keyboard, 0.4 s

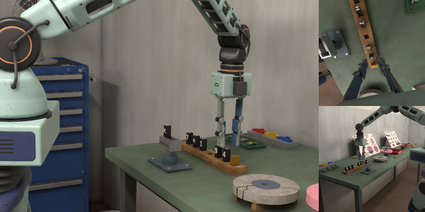R 199 351 1387, 0 100 -1, 88 0 47, 34. Base. Camera 1287, 1 19 98, 100 -3 0

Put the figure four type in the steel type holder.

> d1 f20 w1
